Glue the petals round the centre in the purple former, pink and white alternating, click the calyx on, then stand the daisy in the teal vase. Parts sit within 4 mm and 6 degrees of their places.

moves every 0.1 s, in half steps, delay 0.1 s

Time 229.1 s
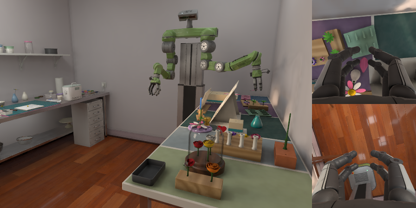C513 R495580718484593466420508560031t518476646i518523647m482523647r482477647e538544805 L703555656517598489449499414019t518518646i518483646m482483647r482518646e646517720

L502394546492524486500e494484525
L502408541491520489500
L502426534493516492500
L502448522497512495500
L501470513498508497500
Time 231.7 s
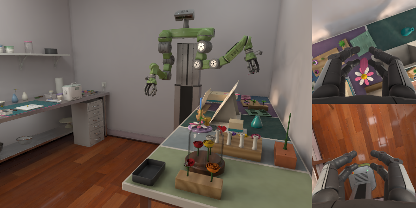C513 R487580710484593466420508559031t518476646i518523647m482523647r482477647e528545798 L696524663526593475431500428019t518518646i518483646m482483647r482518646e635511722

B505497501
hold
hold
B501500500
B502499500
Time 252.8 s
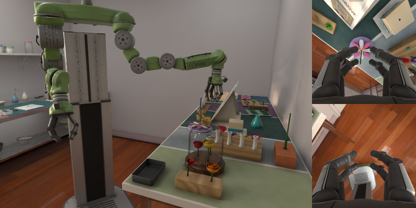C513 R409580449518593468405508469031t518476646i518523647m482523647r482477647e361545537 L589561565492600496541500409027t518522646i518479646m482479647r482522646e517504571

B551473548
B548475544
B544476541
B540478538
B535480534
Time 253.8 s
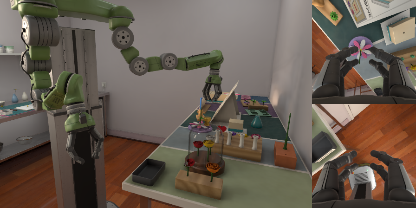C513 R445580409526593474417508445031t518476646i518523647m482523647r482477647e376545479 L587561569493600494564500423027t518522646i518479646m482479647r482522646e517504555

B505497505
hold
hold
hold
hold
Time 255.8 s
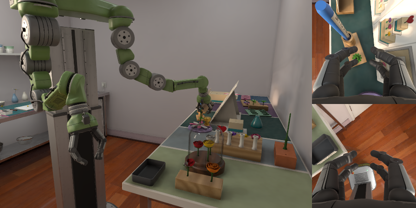C513 R447580408527593474418508444031t518476646i518523647m482523647r482477647e378545475 L589591608525584548588500453030t518523646i518477646m482477647r482523646e500533553

hold
L498500501
hold
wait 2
L494498501500498500500
L489500504
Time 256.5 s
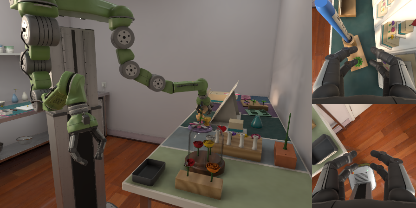C513 R447580408527593474418508444031t518476646i518523647m482523647r482477647e378545475 L589592609526582551589500455030t518523646i518477646m482477647r482523646e500535553

L484504508
L479508508
L481514507
L484518508
L489520504
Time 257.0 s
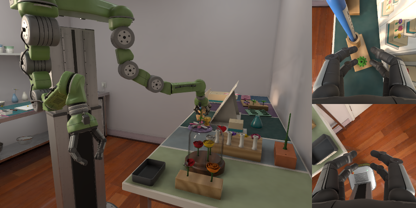C513 R447580408527593474418508444031t518476646i518523647m482523647r482477647e378545475 L585594611525582552590500456030t518523646i518477646m482477647r482523646e497536553

L494516501
L497510499
L497504499
L497502499
hold
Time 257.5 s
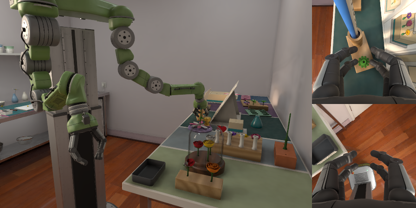C513 R447580408527593474418508444031t518476646i518523647m482523647r482477647e378545475 L584598611525582552590500456030t518523646i518477646m482477647r482523646e496537553

hold
Lt500497500i500502500m500503500r500498500
Lt500495500i500504500m500505500r500495500
Li500504500m500505500
Lt500495500i500504500m500505500r500495500
Lt500495500i500504500m500505500r500495500
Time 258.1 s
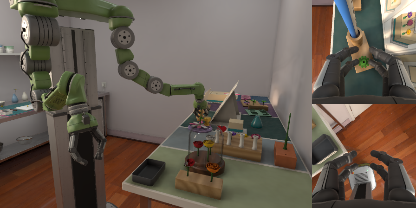C513 R447580408527593474418508444031t518476646i518523647m482523647r482477647e378545475 L584599611525582552590500456022t518518646i518480646m482481647r482519646e496537553

Lt500495500i500504500m500505500r500495500
Lt500495500i500504500m500505500r500495500
Lt500496500i500504500m500500499r500500499
Li500504500m500500499r500500499
L498498501i500505500
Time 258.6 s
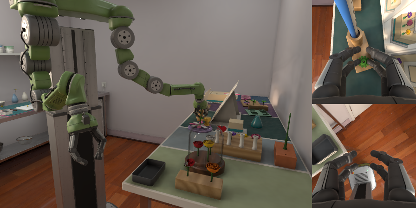C513 R447580408527593474418508444031t518476646i518523647m482523647r482477647e378545475 L584599611525582552590500456009t518511646i518486646m482484647r482516647e496537553

Lt500498499i500503499m500506499r500494499
Lt500495498i500506497m500510497r500490497
Lm500511497
Lr500490496
hold
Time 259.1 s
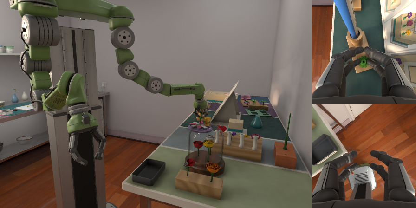C513 R447580408527593474418508444031t518476646i518523647m482523647r482477647e378545475 L584599611525582552590500456000t518506645i518492644m482484647r482516647e496537553

hold
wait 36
L497492499
L497488499
L497482499
L497476499
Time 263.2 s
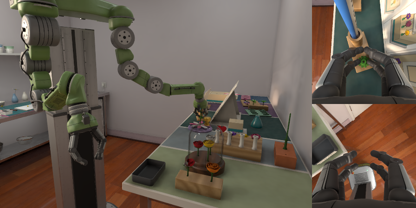C513 R447580408527593474418508444031t518476646i518523647m482523647r482477647e378545475 L584598611525582552590500456000t518506645i518492644m482484647r482516647e496537553

L498466497499502498500
L497458490499508498500
L492446484500516500500
L493434476500524500500
L493420465500534500500
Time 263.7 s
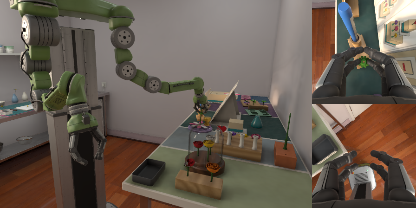C513 R447580408527593474418508444031t518476646i518523647m482523647r482477647e378545475 L584588609529582550587500450000t518506645i518492644m482484647r482516647e493537551

L489410455500544500500
L488414446500552500500
L488428437500560500500
L486450427500570500500
L485466418500580500500
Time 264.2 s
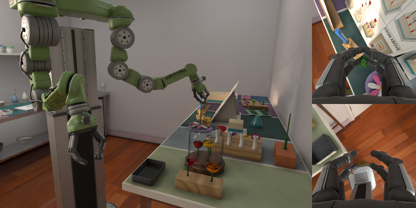C513 R447580408527593474418508444031t518476646i518523647m482523647r482477647e378545475 L582567596547581534558500419000t518506645i518492644m482484647r482516647e483536548

L483484410498586501500
L481494406498588501500
L483500405498590501500
L483498410500586500500
L484500423498576501500
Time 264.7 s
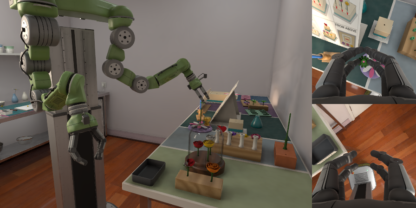C513 R447580408527593474418508444031t518476646i518523647m482523647r482477647e378545475 L579562570557582491484501401000t518506645i518492644m482484647r482516647e476536547

L486502438498560501500
L489500458497542499500
L492498475497526499500
L496498489498512501500
hold
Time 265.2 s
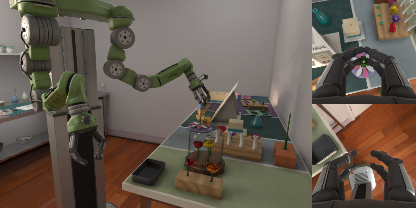C513 R447580408527593474418508444031t518476646i518523647m482523647r482477647e378545475 L576562555547581465439501421000t518506645i518492644m482484647r482516647e479534548

hold
hold
L495502503
L492504510
L488508514503500501500
L485510518
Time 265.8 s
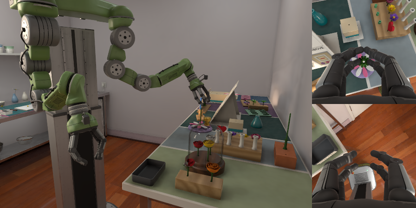C513 R447580408527593474418508444031t518476646i518523647m482523647r482477647e378545475 L575563555546582464438500422000t518506645i518492644m482484647r482516647e479534548

L488512514503500501500
L491514508
L495518503
L497522502
L498532501
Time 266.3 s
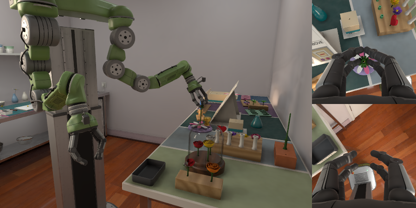C513 R447580408527593474418508444031t518476646i518523647m482523647r482477647e378545475 L573567558545583466438501422000t518506645i518492644m482484647r482516647e477535548

L498542501
L497550499
L497556499
L497558499
L496558500
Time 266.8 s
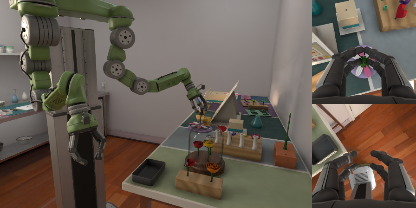C513 R447580408527593474418508444031t518476646i518523647m482523647r482477647e378545475 L573581559545583466438501422000t518506645i518492644m482484647r482516647e475540547

L496550500
L497542499
L497528499
L497514499
L498504501
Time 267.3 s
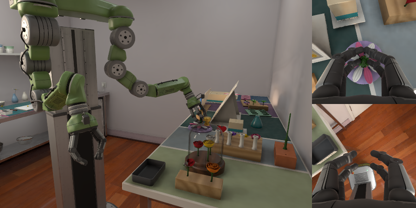C513 R447580408527593474418508444031t518476646i518523647m482523647r482477647e378545475 L573592558545583466438501422000t518506645i518492644m482484647r482516647e475542547

Le497516499
hold
hold
hold
L497502499
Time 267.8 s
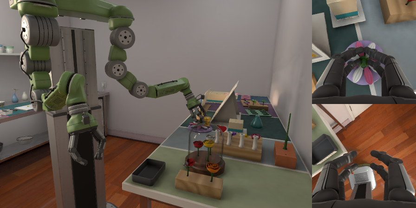C513 R447580408527593474418508444031t518476646i518523647m482523647r482477647e378545475 L573593559545583466438502422000t518506645i518492644m482484647r482516647e475543547

L497506499
L499510498
L501514497
L501518497
L502524496m500510496
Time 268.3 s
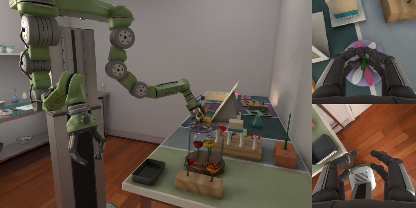C513 R447580408527593474418508444031t518476646i518523647m482523647r482477647e378545475 L573595558545582466438502422000t518506645i518492644m482484647r482516647e475544547

L501530495r500489497
L501534495
hold
L501530495
L500522496
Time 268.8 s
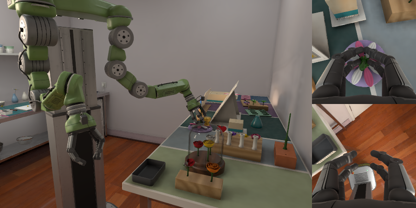C513 R446580407527593474418508444031t518476646i518523647m482523647r482477647e378545475 L573595558546582467438502421000t518506645i518492644m482484646r482517646e476544547

L497512499
L496502500
L496496500
L496492500
L496488500
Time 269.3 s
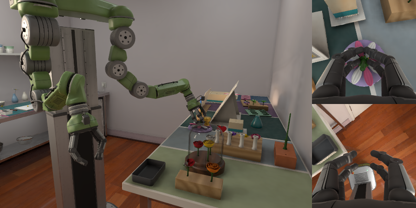C513 R447580408527593474418508444031t518476646i518523647m482523647r482477647e378545475 L573595558545583466438501422000t518506645i518492644m482484647r482515647e475544547

hold
hold
L498498501
Le497508499
hold
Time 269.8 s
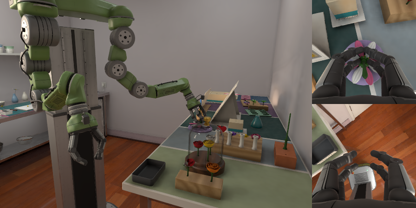C513 R447580408527593474418508444031t518476646i518523647m482523647r482477647e378545475 L573594559545583466438501422000t518506645i518492644m482484647r482516647e475543547

hold
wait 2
Lt500501500i500501500m500509497r500491497
L497500499t500506501i500495501m500504498r500497498
Lt500512501i500489502m500497499r500503499
Lt500513501i500487502m500495499r500505499
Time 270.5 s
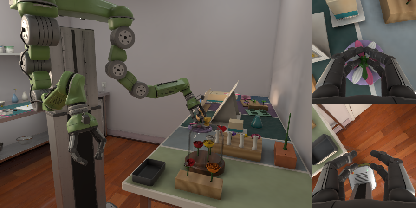C513 R447580408527593474418508444031t518476646i518523647m482523647r482477647e378545475 L573594559545583466438501422001t518508645i518492645m482484647r482516647e475544547

Lm500494500r500506500
Lm500497501r500504501
Lr500501500
hold
hold
L498498501498500497500
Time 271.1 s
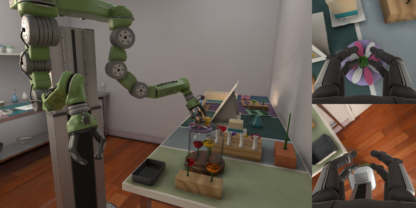C513 R447580408527593474418508444031t518476646i518523647m482523647r482477647e378545475 L573594559545583466438501422026t518521646i518479647m482479647r482521646e475544547

L497498502495500491500
L495498503489500486500
L492498502483500480500
L491500505476500472500
L491500505470500466500
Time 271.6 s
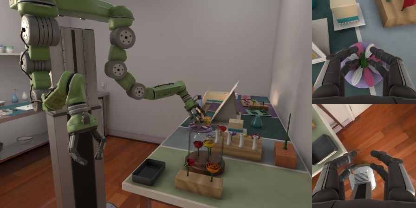C513 R447580408527593474418508444031t518476646i518523647m482523647r482477647e378545475 L572593559555573458438502421026t518521646i518479647m482479647r482521646e472546547

L490502506468500463500
L491502508470500462500
L491502508470500462500
L491502505471500464500
L493502504473502467500
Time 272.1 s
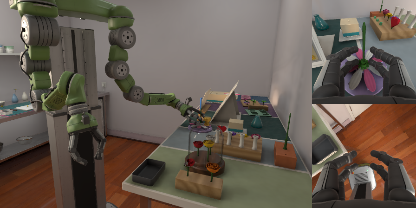C513 R447580408527593474418508444031t518476646i518523647m482523647r482477647e378545475 L570593560574536443438501421026t518521646i518479647m482479647r482521646e468550548

L493504504474502469500
L494504506477500474500
L495502503483500480500
L497500502490500487500
L497500499493500492500
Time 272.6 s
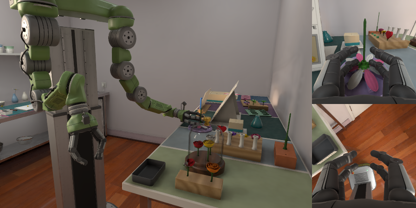C513 R447580408527593474418508444031t518476646i518523647m482523647r482477647e378545475 L569593561578506438438500422026t518521646i518479647m482479647r482521646e472552553

hold
L497498499
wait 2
L497500499t500498500i500503500m500502500r500498500
L497502499i500504499m500505498r500497499
Lt500496499i500507498m500508498r500494499
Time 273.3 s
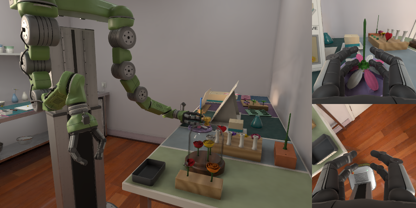C513 R447580408527593474418508444031t518476646i518523647m482523647r482477647e378545475 L569593561578503438438500422026t518521646i518479647m482479647r482520646e473552555

Lt500499500i500501500m500502500r500499500
Lt500497499i500504499m500504499r500496499
Lt500500501i500499501m500499501r500500501
Lt500497501i500503501m500503501r500497501
Lt500497501
Lt500495500i500504500m500504500r500496500
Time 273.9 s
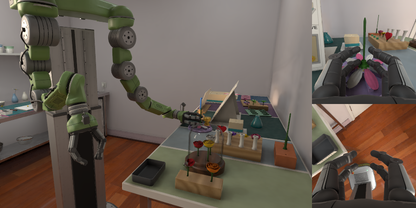C513 R447580408527593474418508444031t518476646i518523647m482523647r482477647e378545475 L569594561578503438438500422016t518516647i518485646m482485647r482515646e473552555

Lt500495500i500505500m500505500r500495500
Lt500495500i500505500m500501500r500499500
Lt500495500i500505500r500501500
Lt500495500i500505500m500500499r500500499
Lt500499500i500502500
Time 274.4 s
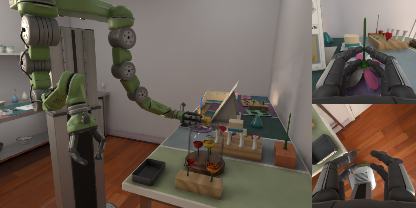C513 R447580408527593474418508444031t518476646i518523647m482523647r482477647e378545475 L569594562578503438438500422003t518509647i518491647m482486647r482514647e473552555

Lt500497498i500505497m500508497r500493498
Lt500495497i500507496m500510496r500492497
Lm500509497
Lr500493498
Li500506498
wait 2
R503494493 L499494498
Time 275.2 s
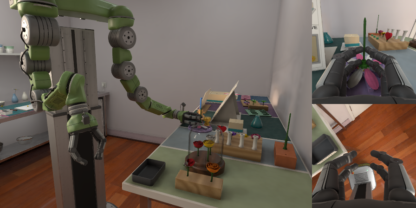C513 R447580408527593474418508444031t518476646i518523647m482523647r482477647e378545475 L569594561578503438438500422001t518508646i518491646m482488647r482513646e473552555

R512486486 L499490498
R526474473 L499482498500502500500
R537462461 L497474495504506502500
R548452448500502500500 L493470485510516508500
R555446441 L492468475515530514500
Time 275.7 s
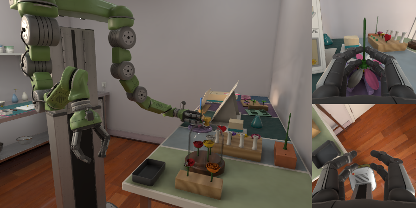C513 R453574402527593474418508444031t518476646i518523647m482523647r482477647e385544468 L569590561577504437436500423001t518508646i518491646m482488647r482513647e472551554

R553448445 L490470464525544522500
R543456455 L486476454534554529500
R527468472 L481478449543560532500
R516480483 L478478448553564533500
R505490492 L475478452559564532500
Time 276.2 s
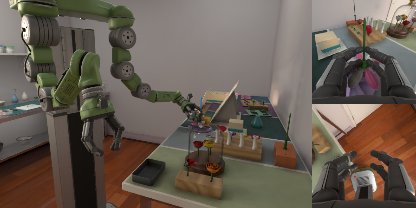C513 R466562390526593474417508444031t518476646i518523647m482523647r482477647e400539454 L565585550542537417411499455001t518508646i518491646m482488647r482513647e479546556

L476476456564558529500m500507498r500492497
L477472462568552524500
L479470466571548520500e538440454
Re498502501 L480464467574542514500
L481460469577538507500
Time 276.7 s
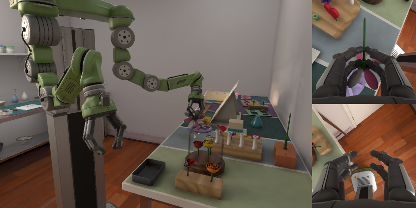C513 R467561389526593474417508444031t518476646i518523647m482523647r482477647e401538453 L558580539489585448401486499001t518508646i518491646m482487647r482513647e492532549

L482458471577532500500
L486448473575526492500
L486444473572522484500
L486442473571518478500
L488440472566514474500
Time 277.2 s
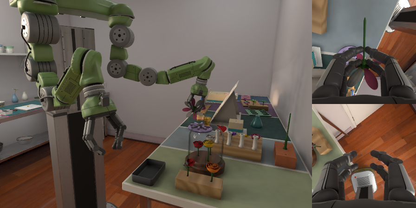C513 R467562389526593474417508444031t518476646i518523647m482523647r482477647e401539453 L555568534486597520403483515001t518508646i518491646m482487647r482513647e489524533

L489442474560510471500
L491452477547506474500
L492462484536504478500
L495476491524502486500
L495486496514502492500
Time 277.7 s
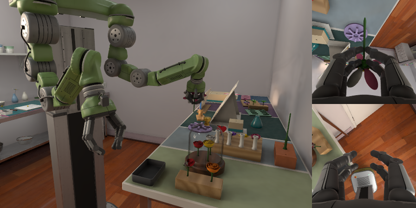C513 R467561389526593474417508444031t518476646i518523647m482523647r482477647e401539453 L553554528510576565402498518001t518508646i518491646m482487647r482513647e481525524

L497492499
L498498501502500499500
hold
hold
hold
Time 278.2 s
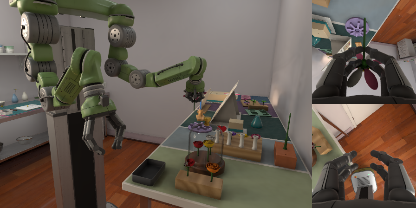C513 R467561389526593474417508444031t518476646i518523647m482523647r482477647e401539453 L553552527513571569402500519001t518508646i518491646m482487647r482513647e480526523

hold
L498498504
R497498502
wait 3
B501502500
B504508499
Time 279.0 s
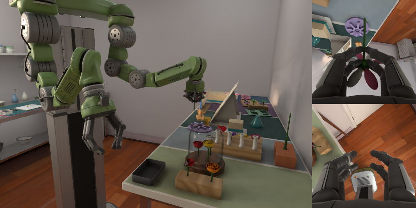C513 R466561389526593474417508444031t518476646i518523647m482523647r482477647e401539453 L553552528513571569402500519001t518508646i518491646m482487647r482513647e480526523

L499500503 B509516497
B514525496
R508500505500502500500 B518533495
B522540494
B525546493
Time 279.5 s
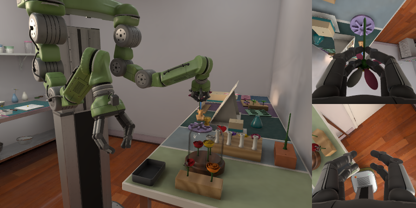C513 R475561391527593474416509446031t518476646i518523647m482523647r482477647e411539456 L563552529514571569402501520001t518508646i518491646m482487647r482513647e492526525

B528550492
B531554491
B532557490
B533560490
B534560490
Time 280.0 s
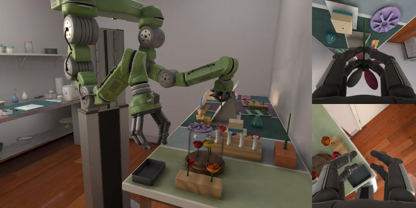C513 R502561398526593473415509449031t518476646i518523647m482523647r482477647e440539465 L595552533516571569403500523001t518508646i518491646m482487647r482513647e522526531

B533559491
B532557491
B530554491
B528549492
B524544493
